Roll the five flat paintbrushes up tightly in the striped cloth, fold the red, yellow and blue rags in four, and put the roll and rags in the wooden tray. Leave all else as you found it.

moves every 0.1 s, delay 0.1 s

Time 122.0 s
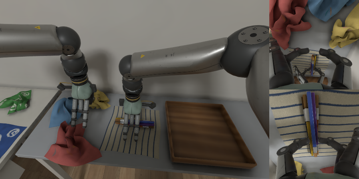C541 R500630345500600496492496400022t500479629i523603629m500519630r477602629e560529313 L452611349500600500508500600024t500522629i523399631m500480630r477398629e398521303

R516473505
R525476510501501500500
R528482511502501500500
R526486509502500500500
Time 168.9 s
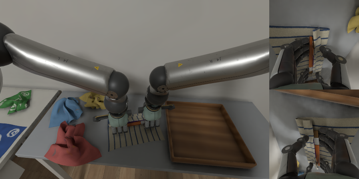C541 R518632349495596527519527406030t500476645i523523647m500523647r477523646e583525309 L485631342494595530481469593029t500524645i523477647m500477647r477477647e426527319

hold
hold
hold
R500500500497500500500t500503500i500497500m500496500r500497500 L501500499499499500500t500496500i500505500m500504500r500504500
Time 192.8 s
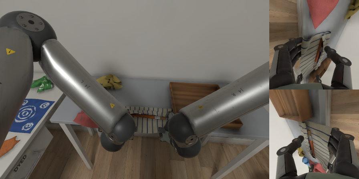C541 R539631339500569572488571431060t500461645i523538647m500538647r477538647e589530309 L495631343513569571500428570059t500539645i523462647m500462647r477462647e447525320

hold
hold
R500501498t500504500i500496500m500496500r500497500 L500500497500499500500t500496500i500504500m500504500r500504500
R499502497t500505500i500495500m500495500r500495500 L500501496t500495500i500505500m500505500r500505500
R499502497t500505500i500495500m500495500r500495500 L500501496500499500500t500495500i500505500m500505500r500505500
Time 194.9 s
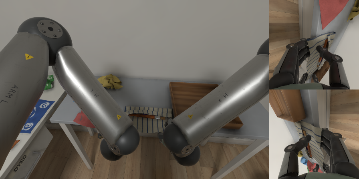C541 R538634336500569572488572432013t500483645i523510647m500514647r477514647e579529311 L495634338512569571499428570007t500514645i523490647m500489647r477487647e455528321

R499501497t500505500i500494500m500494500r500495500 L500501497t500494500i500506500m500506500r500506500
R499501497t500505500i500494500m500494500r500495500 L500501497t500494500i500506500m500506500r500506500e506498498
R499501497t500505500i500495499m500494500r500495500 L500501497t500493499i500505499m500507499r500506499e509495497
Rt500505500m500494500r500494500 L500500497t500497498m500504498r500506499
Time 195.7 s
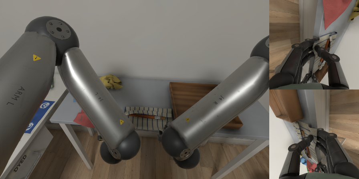C541 R538636334500569572488572432000t500490646i523500647m500507649r477502647e577530312 L495636337512569571499428570000t500509646i523501646m500493649r477499646e459527320

Rt500514493i500495497m500489495r500495497
Li500501500
Ri500497499
hold
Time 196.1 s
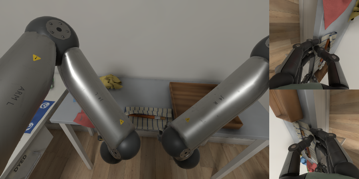C541 R538636334500569572488572432000t500491646i523495644m500507648r477499645e577530312 L495636337512569571499428570000t500508646i523505644m500493649r477501645e459527320

hold
hold
L498500498
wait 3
L500499499
hold
hold
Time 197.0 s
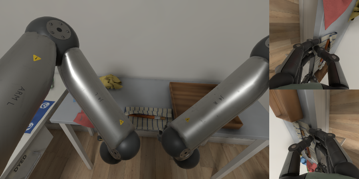C541 R538636334500569572488572432000t500491646i523494644m500507648r477499645e577530312 L495636336512569571499428570000t500508646i523506644m500493649r477501645e459527320

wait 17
R499498499499500500500 L499498499499500500500
R499496499498500500500 L500495500498500501500
R500492500497500500500 L500492501497500501500
R500489500496500501500 L501489502496501500500
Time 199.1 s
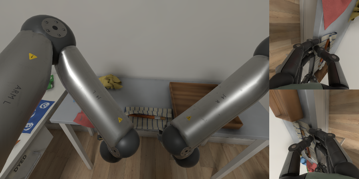C541 R538635334500570571488571430000t500491645i523494644m500507648r477499645e579529311 L495635337511570570499429571000t500508646i523506644m500493649r477501645e457526320

R499488501495499501500 L501487502495501500500
R499488501494499501500 L501487502494501501500
R499487502494500501500 L501487503494501501500
R499488503494500501500 L501488504494500500500
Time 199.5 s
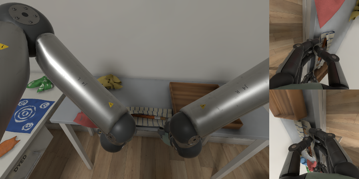C541 R538631335499575566488565425000t500492645i523494644m500508649r477499645e589525307 L496630338511575565501435576000t500508646i523506644m500493649r477501645e446521319

R500489505494499500500 L501488505494500500500
R500489505494499500500 L502488506494501501500
R500490506493499501500 L501489507493501501500
R500490507493499501500e515494489 L501489507493501500500
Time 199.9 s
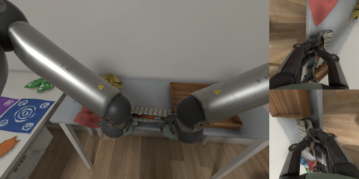C541 R537626337498581559488558420000t500492645i523494644m500508649r477498644e597521302 L496625340511581558502442581000t500508646i523506644m500492649r477501645e436517317

R501490508493500501500r500499500 L501489508493501500500
R501490508493500501500 L501490508493500500500e488495495
R501491508493499501500m500487495 L501491508493500501500
R501491509493499501500 L501491509493501501500
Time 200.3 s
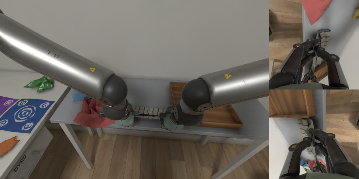C541 R538622341497587550488549414000t500492645i523494644m500508649r477498644e602518298 L497621344511587548503451587000t500508646i523506644m500492649r477502645e429514314

R501491510493500501500 L501491510493501501500
R500492510493500500500 L501492510493501501500
R501493510493499500500 L501492511493500500500
R501493510493499501500 L500493511493500500500
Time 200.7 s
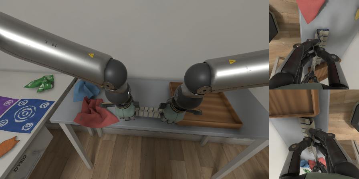C541 R538619345496592540489539409000t500492645i523494644m500508649r477497645e604518297 L497618348511592539505461592000t500508646i523506644m500492649r477502645e426514313

R501494510494499501500 L501494511494501501500
R501494511494500501500 L501494511494501501500
R501495511493500501500 L501494511493500501500
R501495511493499500500 L501495511493500500500t500487494
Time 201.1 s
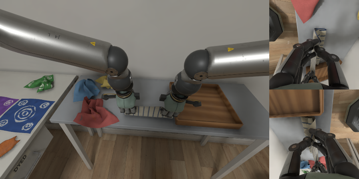C541 R538616350494595531489530405000t500492645i523494644m500508649r477497644e604518297 L497615353510595529506470595000t500508646i523506644m500492649r477502645e426514313

R501495511494499500500 L501495512494500500500
R501495512495500501500 L501495512495501501500
R501496512495500501500 L501496511495501501500
R501497511495500500500 L501497511495500500500
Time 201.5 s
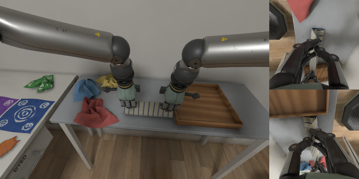C541 R539615355493597521490521403000t500493645i523494644m500509649r477497644e601518298 L498613358510598520507480598000t500507646i523506644m500492649r477502645e428515314

R501497511495499500500 L501498512495500500500
R501497511495499500500e487500506 L501497512495500501500
R501498508496500501500e489499505 L501497508497500501500
R501498505e493501504 L500498504498500500500
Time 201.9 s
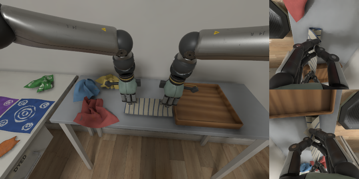C541 R539614360493599513491513401000t500493645i523494644m500509649r477497644e597518301 L498612364509599511507488599000t500507646i523506644m500492649r477502645e433516315

R500498501499500500500 L500498501
hold
hold
hold
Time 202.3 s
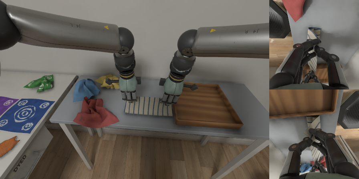C541 R539613362492599511491510401000t500493645i523494644m500509649r477497644e595518301 L498612365509599509507490599000t500507646i523506644m500492649r477502645e434516316

hold
hold
R500499499
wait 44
R500499500
R500498500 L499499500
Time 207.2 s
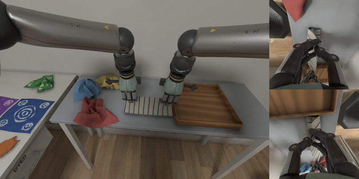C541 R539613362492599511491510401000t500493645i523494644m500509649r477497644e595518301 L498612365509599510507490599000t500507645i523506644m500492649r477502645e434516316

R500498501499500500500 L500498502499501500500
R500497502498500500500 L500497503498501500500
R500497503498500500500 L500496503498500500500
R500496503498499500500 L500496502498500500500
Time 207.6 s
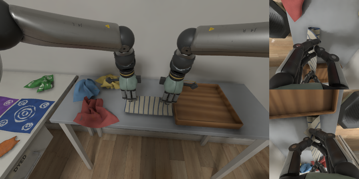C541 R540613363492599509491508401000t500493645i523494644m500509649r477497644e594518302 L498611366509599508508492599000t500507645i523506644m500492649r477502645e435516316

R500496503 L500497502
R500496503498500500500 L500496503498500500500
R501496502 L500496502
R501497502498500501500 L500497502498500500500
